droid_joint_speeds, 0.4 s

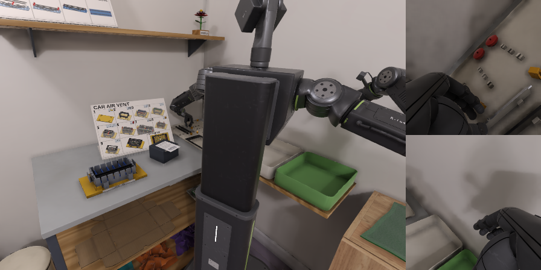R joints -40 67 66 141 106 -73 35, 324 -268 360, -11 51 -85, 98 18 -2, 81, tips 13 -10 103, 18 89 104, 3 90 105, -11 90 102, -24 88 86. L joints 72 35 130 42 -58 -68 -116, 473 612 36, 6 3 -100, -96 28 -5, 11, tips 13 -28 104, 20 -51 106, 6 -51 106, -8 -34 55, -18 -33 50. Torso joints 784. Base. Camera -662 -241 578, 77 49 -40, 55 -83 4

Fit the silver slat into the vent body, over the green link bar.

[0.00, 0.01, 0.00, 0.00, 0.00, 0.01, 0.00, 0.00, 0.000, 0.000, 0.000, 0.000, 0.000, 0.000, 0.000, 0.000, 0.000, 0.000, 0.000, 0.000, 0.000, 0.000, 0.000, -0.12, 0.04, 0.04, -0.16, 0.04, 0.05, 0.05, 0.86, 0.000, 0.000, 0.000, 0.000, 0.000, 0.000, 0.000, 0.000, 0.000, 0.000, 0.000, 0.000, 0.000, 0.000, 0.000, 0.000, 0.000, 0.000, 0.000]
